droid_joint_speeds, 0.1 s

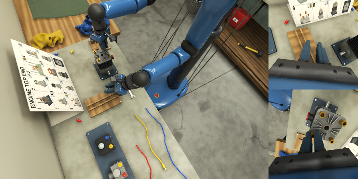R joints -36 34 72 0 -106 71, 522 106 173, 0 0 -100, 58 81 0, 12. L joints 32 -8 106 34 -60 134, 511 354 128, 76 -10 -64, -14 -99 0, 20. Torso joints 824. Base. Camera 418 677 853, -6 -39 -92, -100 8 3

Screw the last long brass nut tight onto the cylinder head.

[0.00, 0.01, -0.02, 0.00, 0.00, 2.16, 0.92, 0.00, 0.00, 0.00, 0.00, 0.00, 0.00, 0.78, 0.000, 0.000, 0.000, 0.00]
